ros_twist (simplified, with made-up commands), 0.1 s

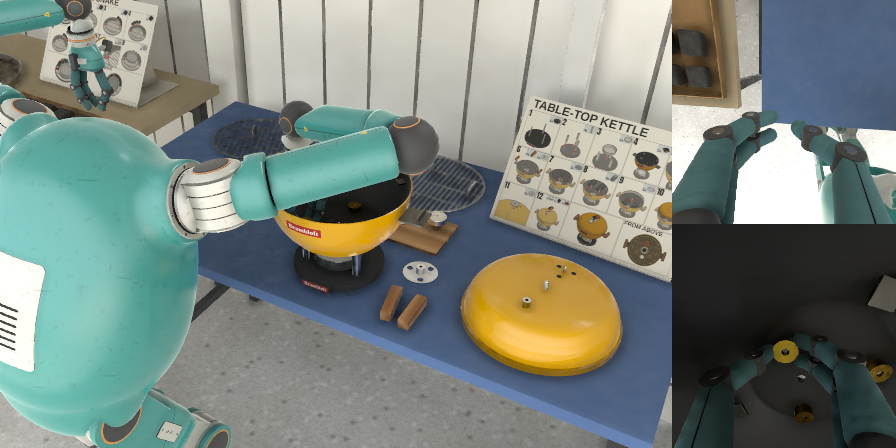R 370 -209 118, 1 -4 -100, 99 -16 1, 18, tips 0 -18 145, 12 17 147, -12 16 146. L 370 368 252, 0 -1 -100, 2 -100 1, 14, tips 0 16 145, 12 -15 146, -12 -15 146. Base. Camera -687 -912 987, 71 42 -57, 51 -86 -1

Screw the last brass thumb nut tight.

right_twist: {linear: {x: -0.003, y: 0.005, z: -0.002}, angular: {x: 0.06, y: -0.19, z: -1.95}}
right_gripper: {position: 0.003}
right_thumb: {thumb_x: 0.000, thumb_y: 0.000, thumb_z: 0.000}
right_index: {index_x: 0.000, index_y: 0.000, index_z: 0.000}
right_middle: {middle_x: 0.000, middle_y: 0.000, middle_z: 0.000}
left_twist: {linear: {x: 0.000, y: 0.000, z: 0.000}, angular: {x: 0.00, y: 0.00, z: 0.00}}
left_gripper: {position: 0.015}
left_thumb: {thumb_x: 0.000, thumb_y: 0.000, thumb_z: 0.000}
left_index: {index_x: 0.000, index_y: 0.000, index_z: 0.000}
left_middle: {middle_x: 0.000, middle_y: 0.000, middle_z: 0.000}
cmd_vel: {linear: {x: 0.000, y: 0.000}, angular: {z: 0.00}}
